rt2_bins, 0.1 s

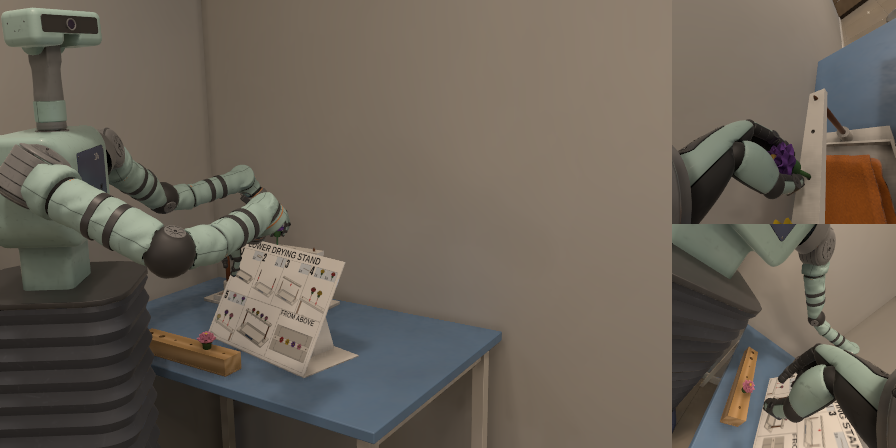R 350 26 306, -18 20 -96, -52 81 26, 15, tips 13 20 104, 13 59 105, 6 36 62. L 427 669 237, 2 -2 -100, -99 -12 -2, 20, tips 13 -20 104, 20 -54 105, 5 -52 105. Base. Camera 551 -1570 746, 3 98 -21, 100 -3 -2

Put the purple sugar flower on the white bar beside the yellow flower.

0 128 128 128 128 128 128 207 128 128 128 128 128 128 128 128 128 128 127 126 128 128 128 237 128 128 128 128 128 128 128 128 128 128 128 128
